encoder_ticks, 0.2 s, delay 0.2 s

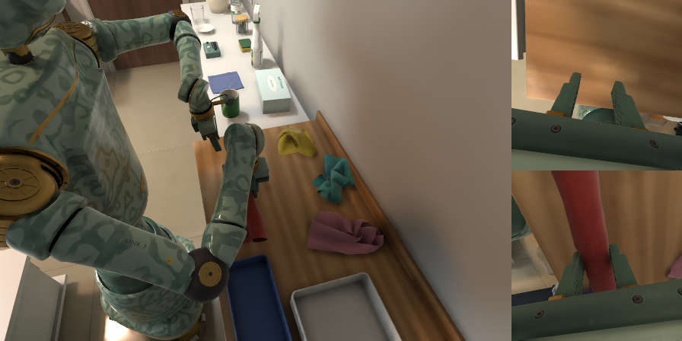R joints 62 24 -65 104 111 -133 27, 432 -87 109, 0 1 -100, 100 4 0, 33. L joints 87 41 -101 129 92 -99 122, 373 142 103, 19 1 -98, 0 -100 -1, 41. Torso joints 358. Base. Camera 371 -551 767, 12 63 -77, 98 -20 -1
2757,2319,1306,3235,3313,534,2351,33,3033,2511,896,3519,3099,924,3437,41,358,0,0,2048

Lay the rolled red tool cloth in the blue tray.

2755,2350,1313,3257,3316,537,2340,31,3033,2510,896,3519,3100,923,3439,41,358,0,0,2048
